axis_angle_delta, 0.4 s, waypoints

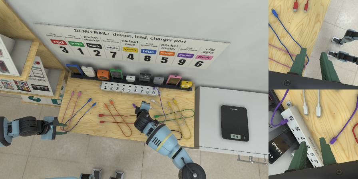R 615 -258 97, 58 2 -81, -80 20 -56, 28. L 417 159 158, 6 -40 -91, -99 -14 0, 30. Base. Camera 388 -232 1123, 30 4 -95, 12 -99 0

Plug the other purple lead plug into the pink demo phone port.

right position: -0.2 3.1 -3.0; rotation: 0.66 0.43 -0.61 31.2
left position: 0.0 0.0 0.0
base: 0.0 0.0 0.0
